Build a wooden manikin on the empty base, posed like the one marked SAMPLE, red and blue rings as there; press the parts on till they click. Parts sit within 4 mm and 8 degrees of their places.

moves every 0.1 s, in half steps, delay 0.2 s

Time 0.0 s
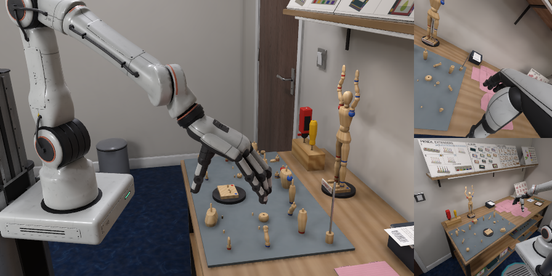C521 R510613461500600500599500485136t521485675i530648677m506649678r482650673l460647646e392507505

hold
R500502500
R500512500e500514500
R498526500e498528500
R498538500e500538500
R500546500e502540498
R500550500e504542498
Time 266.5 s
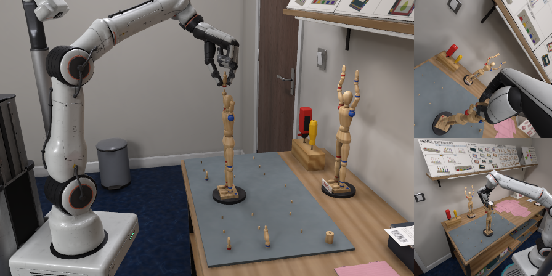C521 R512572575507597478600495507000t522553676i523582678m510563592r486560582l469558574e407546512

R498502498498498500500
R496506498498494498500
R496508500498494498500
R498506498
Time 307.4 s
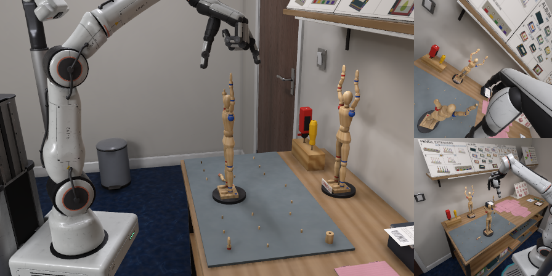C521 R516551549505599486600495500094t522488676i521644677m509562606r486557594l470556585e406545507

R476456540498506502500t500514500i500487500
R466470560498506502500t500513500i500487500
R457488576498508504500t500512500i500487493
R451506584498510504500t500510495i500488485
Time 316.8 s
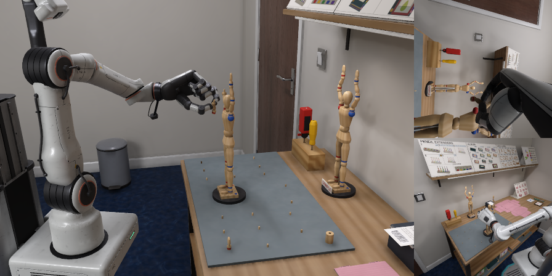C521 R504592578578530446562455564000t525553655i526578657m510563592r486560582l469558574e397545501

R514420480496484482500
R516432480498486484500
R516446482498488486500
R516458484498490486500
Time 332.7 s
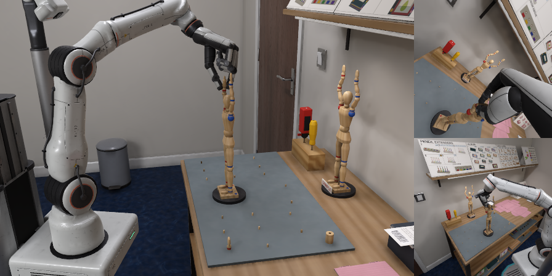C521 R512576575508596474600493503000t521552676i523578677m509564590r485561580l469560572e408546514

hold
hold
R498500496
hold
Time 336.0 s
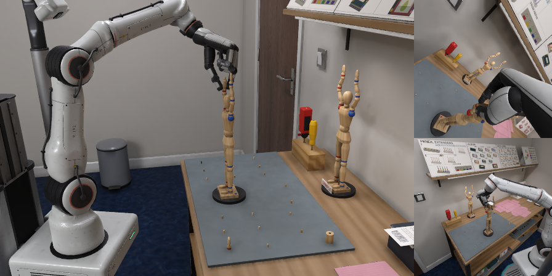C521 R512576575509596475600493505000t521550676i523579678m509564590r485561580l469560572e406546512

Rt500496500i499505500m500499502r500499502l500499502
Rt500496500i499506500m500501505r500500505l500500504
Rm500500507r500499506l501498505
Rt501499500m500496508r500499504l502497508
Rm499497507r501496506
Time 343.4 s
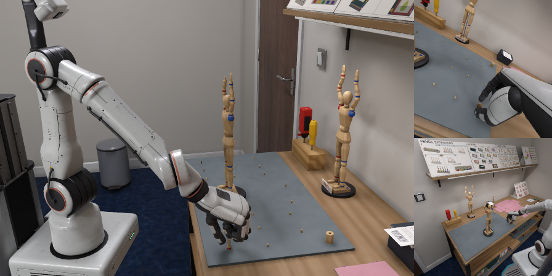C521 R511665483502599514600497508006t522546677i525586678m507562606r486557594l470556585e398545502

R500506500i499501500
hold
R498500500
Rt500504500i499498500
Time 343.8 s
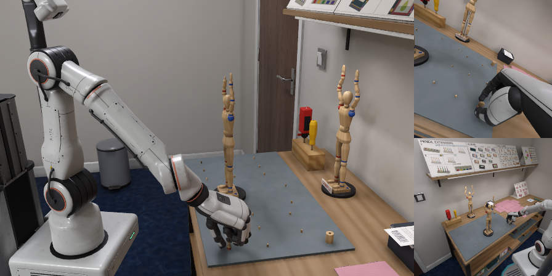C521 R511667483502599514600496508006t522546677i525586678m507562606r486557594l470556585e400545501

Rt500506500i500496500
Rt500506500i500496500
Rt499505500i500496500
Rt499505500i500496500
Rt500500499i500496500
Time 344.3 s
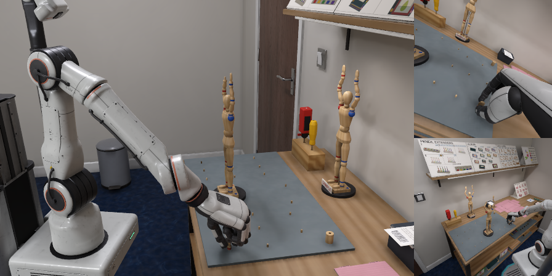C521 R511667483503599514600496508000t522552677i525583678m507561606r486557594l470556585e400545501

Rt500499499i500495500
Ri500495500m501500500
Rt500504499i499499499m501500499
Rt501509498i500497498m501500497r500500497l500500497
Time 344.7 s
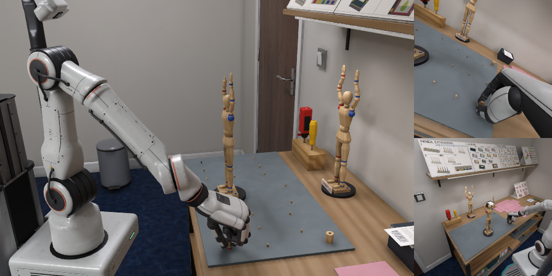C521 R511667483503599514600496508000t521552677i525578679m507561606r486557594l470556585e400545501

Rt501510497i500495497m501500495r500500496l501500496
R500494498t501508498m501500495r500500496
R500490498m501500495r500500496l501501496
R500484500m501500496r500500496
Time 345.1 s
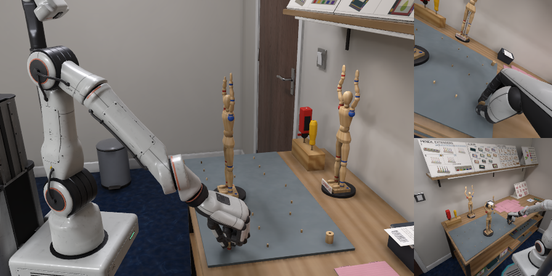C521 R510667483502599514600496508000t521554676i524578678m508562602r486557591l470556582e400545501

R500480500t501507498m500500496r500501496l500501497
R500476500i501494498m500500496r500501496l500501497
R498476500i501493498m500500496r500501496l500501497
R498478500m500500496r499501496l500501497
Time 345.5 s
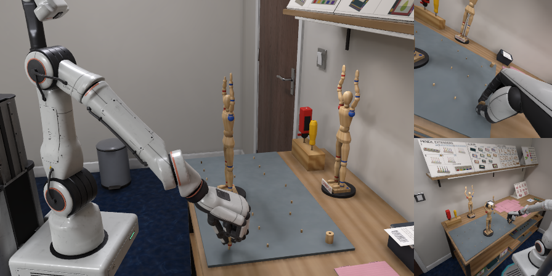C521 R511664483503599514600496508000t521554676i523578678m509562596r486557586l470557578e398545502

R500486500m500500496r499501497l500501497
R500492498
Rm500502498r500502498l500501498
hold
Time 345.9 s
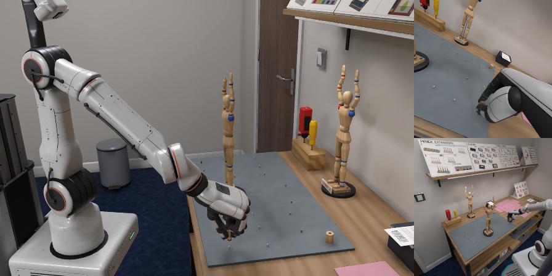C521 R511660483503599514600496508000t521554676i524578678m509562591r486558581l469559574e396545503

hold
R500488500t500506498m500500499r499502499
R498474502
R498454502
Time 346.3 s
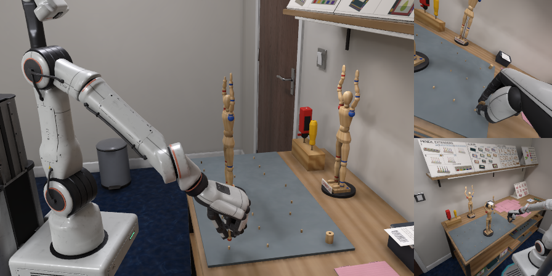C521 R511659483502599514600496508000t521554676i524578678m509564590r486560580l469560572e396545503

R500440502
R500420506
R498408510
R500398516
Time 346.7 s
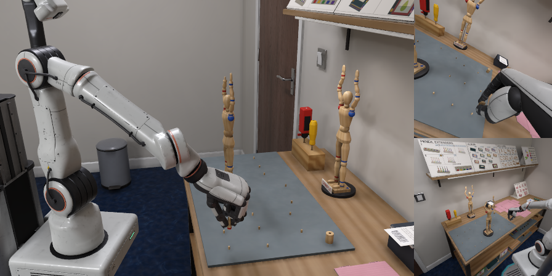C521 R511648484503599514600496508000t520554676i524578678m509564589r485561579l469560572e391545505

R500398520
R500398526
R500398530
R500402536500500500500
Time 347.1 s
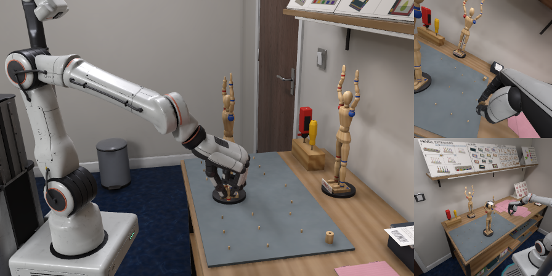C521 R510627487503599514600496507000t520554676i524578678m509564589r485561579l469560572e382546508

R500402540
R500404546
R502408548502502502500
R502410552
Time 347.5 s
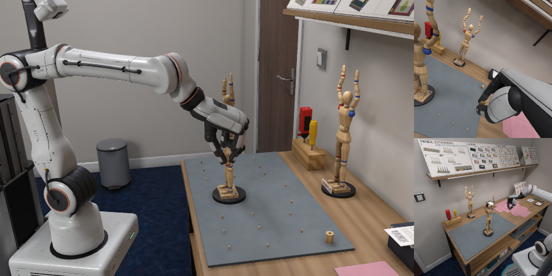C521 R511605496504599513600495507000t520554676i524578678m509564589r485561579l469560572e377547508

R500414556
R501416562500500500500
R501420564
R501424568
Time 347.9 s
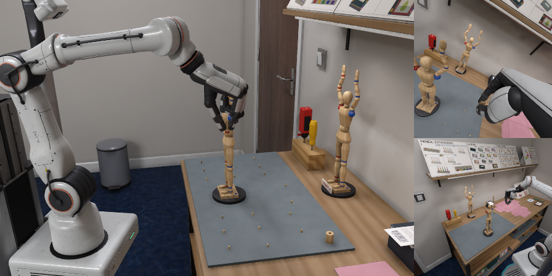C521 R511586508503599513600496505000t520554676i524578678m509564589r485561579l469560572e376547505

R501426570502500500500
R501428574
R501432578500502500500
R503436580
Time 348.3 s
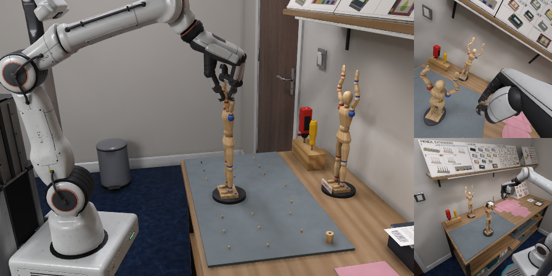C521 R511569523504599512600496504000t520554676i524578678m509564589r485561579l469560572e380546501

R501440582
R501446584
R501450588502500502500
R501462588
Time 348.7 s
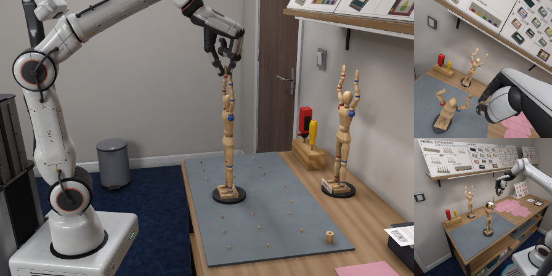C521 R511555541504599511600496503000t520554676i524578678m509564589r485561579l469560572e389545500

R501476584502500500500
R501492574
R501508562
R500528546
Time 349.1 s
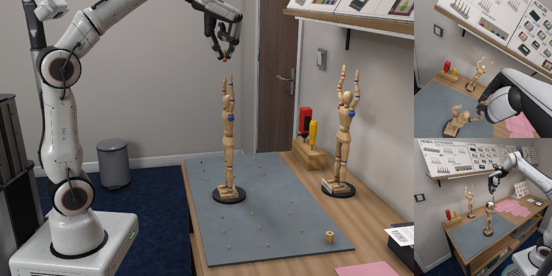C521 R512547561504599511600496502000t520554676i524578678m509564589r485561579l469560572e402545505

R500542532502500500500
R500544516
R498538504
R498528498500500500500
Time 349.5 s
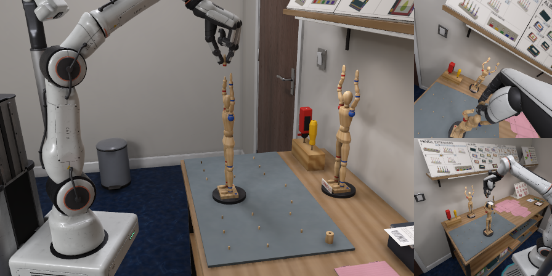C521 R512554571504599511600496502000t520554676i524578678m509564589r485561579l469560572e404545507

R498518498
R500510498
hold
hold
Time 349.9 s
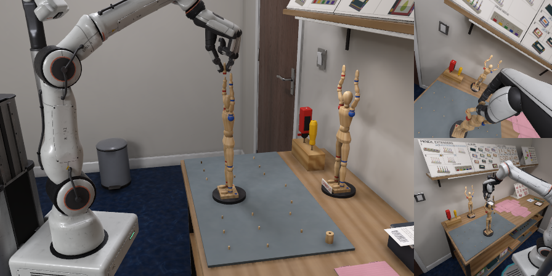C521 R512560571503599511600496502000t520554676i524578678m509564589r485561579l469560572e401545505

hold
hold
hold
R498498494
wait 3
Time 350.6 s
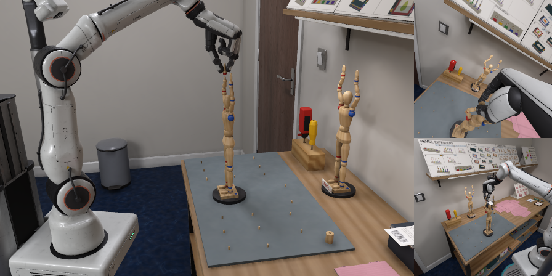C521 R512560571503599511600496502000t520554676i524578678m509564589r485561579l469560572e401545505

R498500498502504500500
R498504500502508498500
R500506500
R500506498
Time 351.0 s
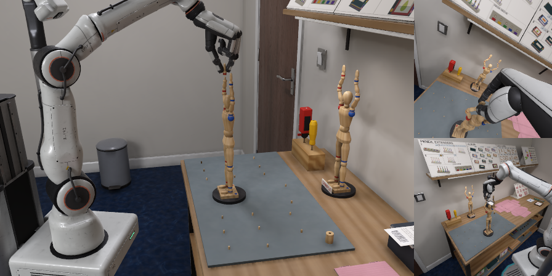C521 R512561571504599512600496500000t520554676i524578678m509564589r485561579l469560572e401545504

R500508498
R498508498
hold
R498500496
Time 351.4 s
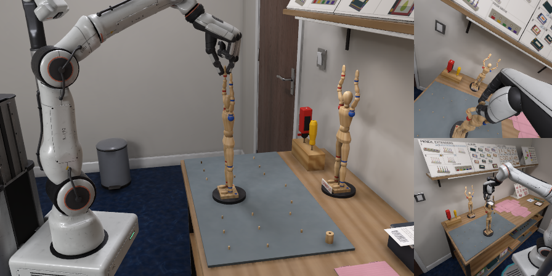C521 R512563571505599512600496498000t520554676i524578678m509564589r485561579l469560572e400545504

hold
hold
R500500498
R498504498
R498504498500502500500
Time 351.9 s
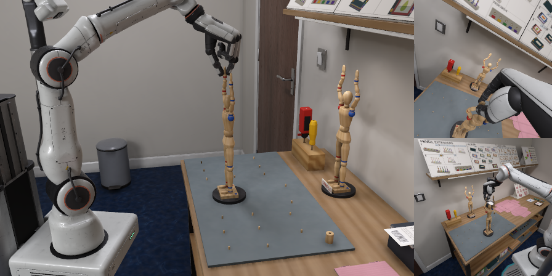C521 R512563571505599512600495499000t520554676i524578678m509564589r485561579l469560572e399545504

R498502498t500505499i500495498
Rt500502500i500498500
Rt500499500i500501500
Ri500501500
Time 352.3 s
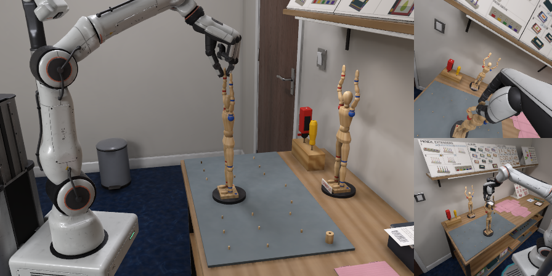C521 R512564571505599512600495498000t520554676i523578678m509564589r485561579l469560572e399545503

Rt500498500i500502500
Rt500498500i500503500
Rt501496500i500504500
Rt501497500m500500503r500499502l500499502
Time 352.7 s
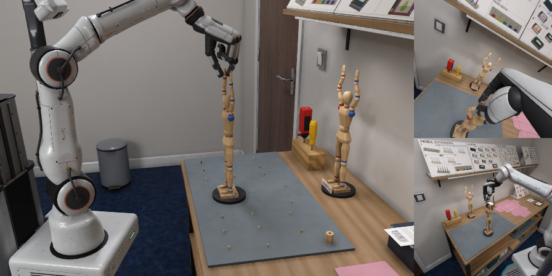C521 R512564571505599512600495498000t520552676i523580678m509564589r485561579l469560572e399545503

Ri499503500m500496506r501495505l501496504
Ri499502500m500500507r500499507l501498506
Rm500500505r500499505l502497506
Rm499503507r500502506l501499507
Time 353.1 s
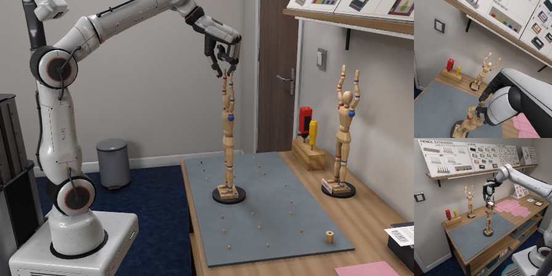C521 R512564571505599512600496498002t521549676i523584678m509561594r486558583l469557575e399545503

Rt501499500r500501505
Rm500500503r500500503l500501504
Rm500500502r500499502l500500502
R500498496500498500500m500499502r500499502
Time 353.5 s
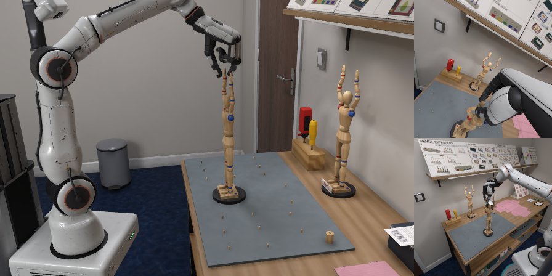C521 R512564571505599512600496498005t521548676i523585678m509564601r486559591l470555583e399545503

R500498494502492500500r500499502
R502498494504488500500m500499502l501500500
R500498494504492500500m500499502r500499501
R500498496502496500500
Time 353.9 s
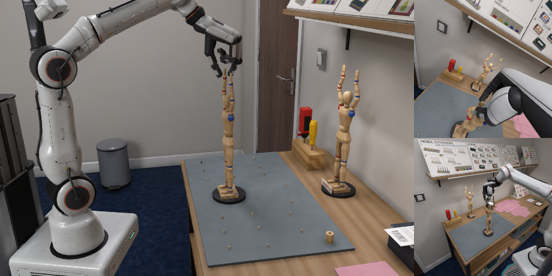C521 R512564571504599513600496502005t522548676i523585678m509563603r486558593l469555585e399545503

hold
Rt500502500i500498500
Rt500504500i500495500
Rt500504500
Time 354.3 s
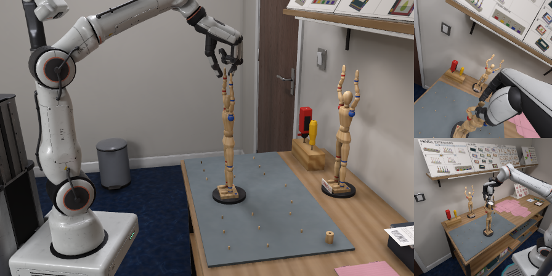C521 R513564570503599514600496505004t522548676i523585678m509562605r486557594l470555585e398545503

Rt500504500i501495500
Rt500504500i501495500
Rt500501500i501495500
Rt500502499i500497499
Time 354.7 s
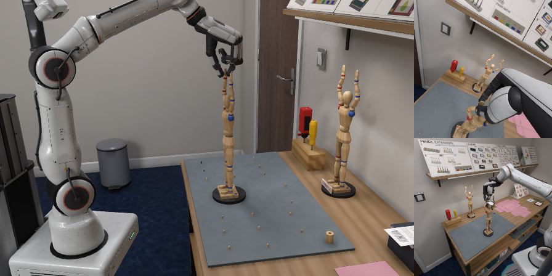C521 R513564570504599514600496505000t522552677i523579678m509562605r486557594l470555585e398545503

Rt500506498i500495498m500500497r500500497l500501497
Rt501508497i501494497m500500495r500500496l501500496
Rt500509498i501493498r500500496l501501496
Ri501493498m500500495r500500496l501501496
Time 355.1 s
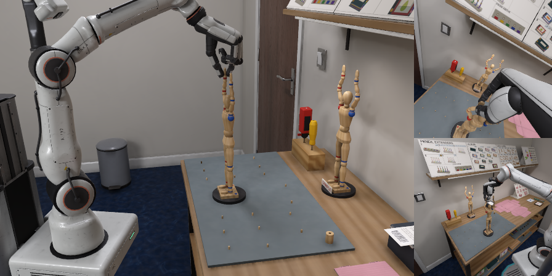C521 R513564570504599514600496505000t522553676i523577678m509562603r486557592l470556583e398545503

Rm500500496r500500496
Rt501507498m500500496r500501496l500501497
Rt502509497i502490496m500500496r500501496l500501497
Rt502516495i503483494m500500496l500501497
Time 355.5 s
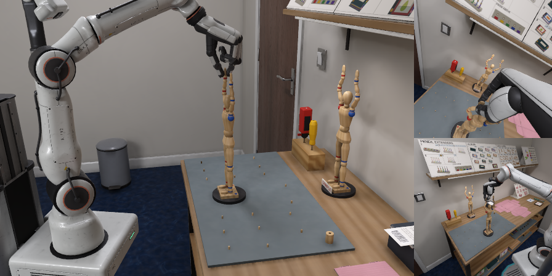C521 R513564570504599514600496505000t521554677i523578678m509562597r486557586l470557578e398545503

Rt503522492i504479491m500500496r499501497l500501497
Rt502522492m500501496r499501497
R498500498i503478491r499502498l500501498
R498504498m500501498r500502498
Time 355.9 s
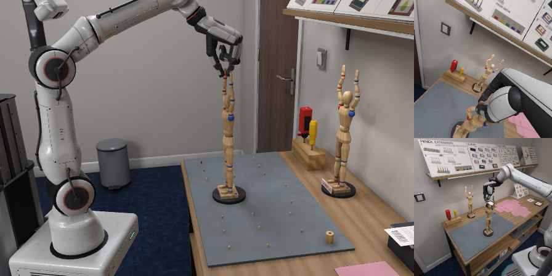C521 R513564570504599514600496505000t522554676i524576678m509562592r486558582l469558574e398545503

R498510498t503522492
R500516498
R500520498
R500520500
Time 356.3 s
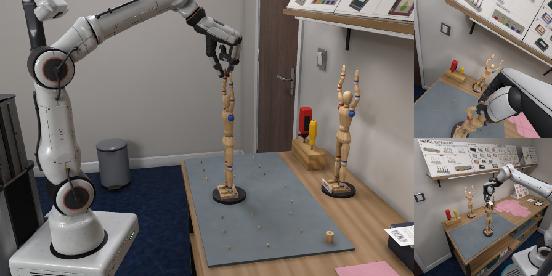C521 R512564570504599514600495504000t521555676i523576678m509564589r486560580l469559572e398545502

hold
hold
R500512500
R500508498
R502502498
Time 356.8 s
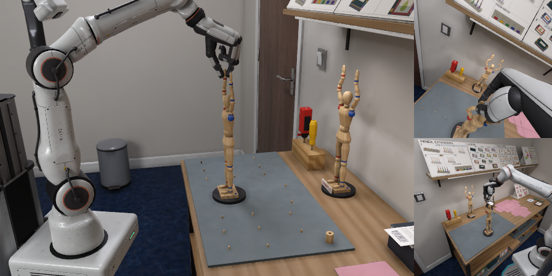C521 R512565570505599514600495505000t522555676i523577678m509564589r486560580l469559572e397545502

R500498498
R500498498
hold
hold
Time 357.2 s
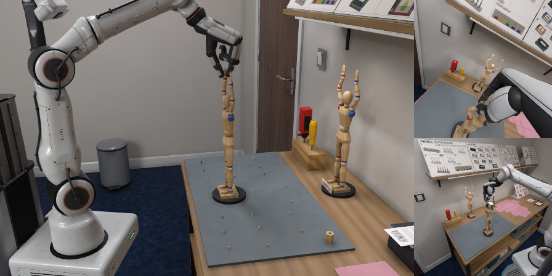C521 R512565570504599514600496504000t521555676i523577678m509564589r486560580l469559572e398545503

hold
R498496498
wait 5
R498496496
hold
hold
hold
Rt502511496i502489496
Rt500501500i500499500
Rt500499500i500501500
Rt500499500i500501500
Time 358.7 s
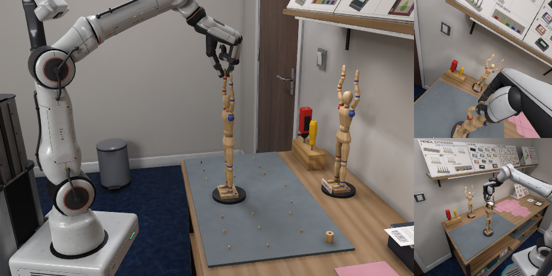C521 R512564570504599514600496505000t521554676i523577678m509564589r486560580l469559572e398545503

Rt500499499i500502499
R500500498t500498500i499503500
Rt501493500i499509500m500498504r500499502l501498503
Rt500494500m500497506r500497509l501496505
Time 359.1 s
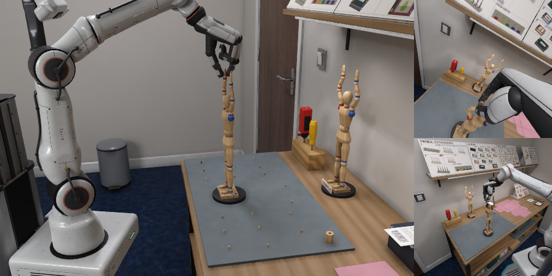C521 R512564570504599514600496505000t521552676i523579678m509564589r486560580l469559572e398545503

Rt500497500i499505500m500499510r500498508l500499506
Rm500500506r500499504l500499504
Rr500500503
Ri500499500m500500503r500500503l501500502
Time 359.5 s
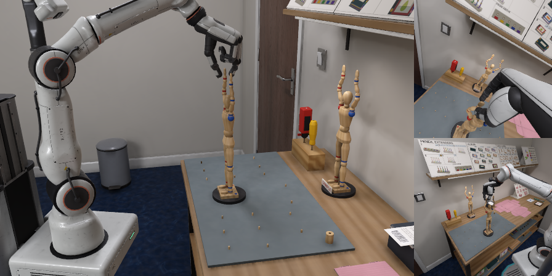C521 R512564570504599514600496505007t521546676i522587678m509561598r486557588l469557578e398545503

Rr500500503l501500502
Rm500500503r500500503l501500502
Rm499500503r500500503l500500503
Rm499500503
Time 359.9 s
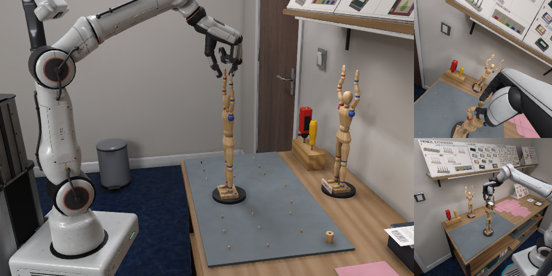C521 R512564570504599514600496505007t521546676i522587678m509561602r486557591l470556581e398545503

Rl500500502
hold
hold
R498500498i501500500
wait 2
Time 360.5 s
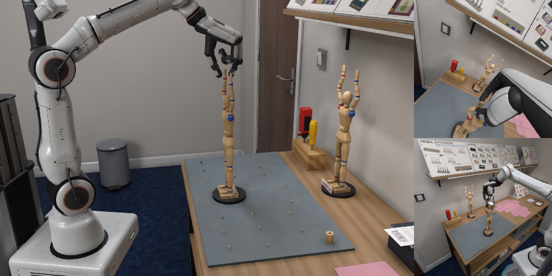C521 R512564570504599514600496505006t521546676i522587678m509561605r486557594l469556584e398545503

hold
R500488496
R498476496t500497500i499503500
R498462498t500491500i498509500
R498452500t500486500i498514500
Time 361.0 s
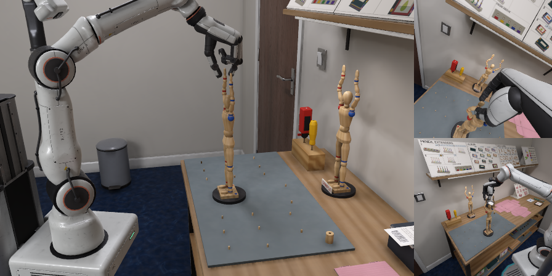C521 R512564570504599514600496505006t521546676i523586678m508561605r486557594l469556584e398545503

R496454510498500500500t500484500i499517500
R494460524496500502500i500512500
R492470548494500502500t500494500
R489478566490500502500
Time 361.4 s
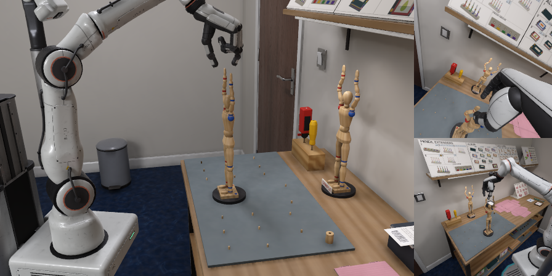C521 R512554571504599513600495504028t521532677i522601678m509561605r486557594l469556584e403545506

R487486578488498504500
R487492582490498504500
R487502574492500504500
R487506562494500504500
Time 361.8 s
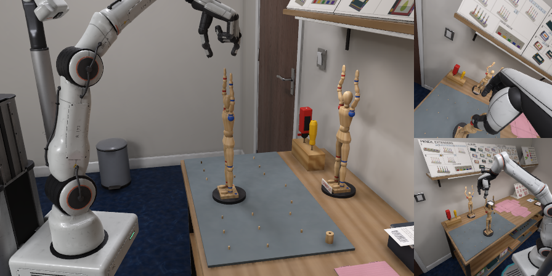C521 R510549584502600507600497504037t521526676i522607678m508561605r486557594l469556584e414548517

R488506550496498504500
R492508538496498502500
R494510524
R496510512498500502500
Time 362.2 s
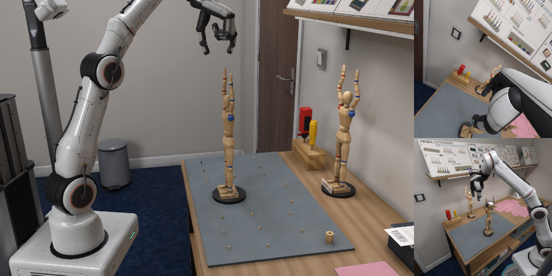C521 R507550599500600501600500504037t521526677i522607678m508561605r486557594l469556584e423554532

R498504502
hold
hold
hold
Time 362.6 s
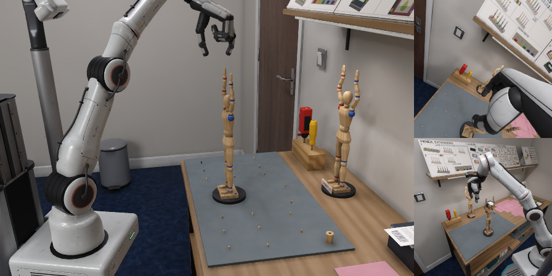C521 R507552602500600499600500505037t521526677i522607678m508561605r486557594l469556584e426557537

hold
hold
hold
hold
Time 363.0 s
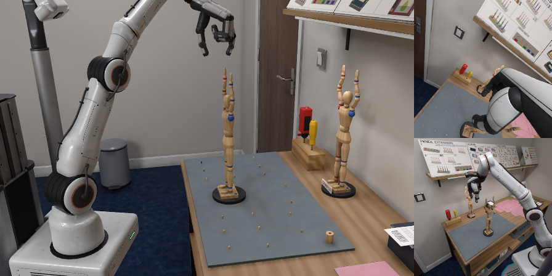C521 R507551602500600499600500505037t521526677i522607678m508561605r486557594l469556584e426557537

hold
hold
hold
hold
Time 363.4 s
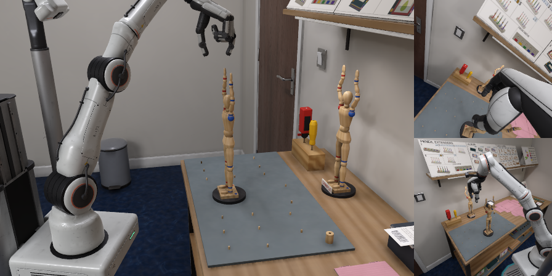C521 R507552602500600499600501505037t521526677i522607678m508561605r486557594l469556584e426557537

done
